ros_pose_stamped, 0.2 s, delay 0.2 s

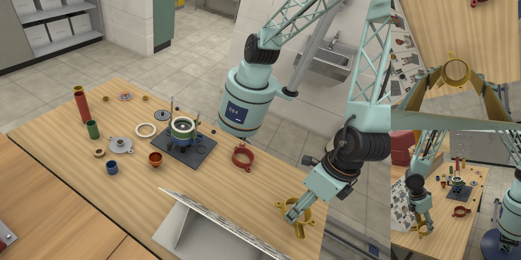R 599 437 90, 1 1 -100, -94 35 -1, 93. Base. Camera 1130 256 774, -64 -32 -70, -54 83 11
pose: {position: {x: 0.5990, y: 0.4367, z: 0.0896}, orientation: {x: -0.570, y: 0.822, z: -0.001, w: 0.006}}
gripper: {position: 0.0933}
base: {forward: 0.0000, left: 0.0000, turn_left: 0.000}

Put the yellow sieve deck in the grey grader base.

pose: {position: {x: 0.5923, y: 0.3436, z: 0.1501}, orientation: {x: -0.770, y: 0.638, z: 0.001, w: -0.003}}
gripper: {position: 0.0827}
base: {forward: -0.0001, left: -0.0001, turn_left: 0.000}
